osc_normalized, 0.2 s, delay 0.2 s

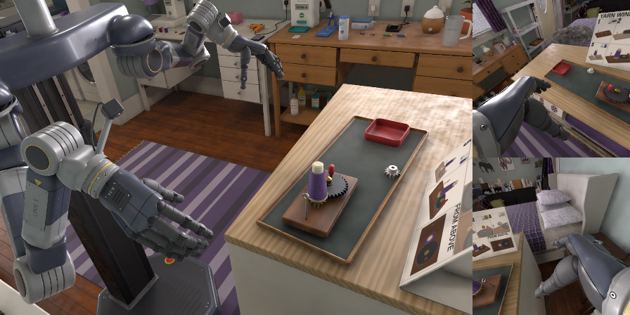R 546 -193 250, 37 58 -73, 87 -49 6, 96, tips 15 -12 123, 21 106 124, 4 106 125, -13 107 122, -28 104 102. L 376 353 241, 34 -21 -92, -59 -81 -3, 96, tips 15 12 123, 21 -106 124, 4 -106 125, -12 -107 122, -28 -104 102. Base. Camera 881 -490 655, -50 66 -57, 84 53 -12

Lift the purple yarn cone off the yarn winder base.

[0.001, -0.002, -0.001, 0.000, 0.000, 0.000, -1.00, 0.000, 0.000, 0.000, 0.000, 0.000, 0.000, 0.000, 0.000, 0.000, 0.000, 0.000, 0.000, 0.000, 0.000, 0.000, 0.001, -0.002, 0.001, 0.000, 0.000, 0.000, -1.00, 0.000, 0.000, 0.000, 0.000, 0.000, 0.000, 0.000, 0.000, 0.000, 0.000, 0.000, 0.000, 0.000, 0.000, 0.000, 0.187, 0.005, 0.008]
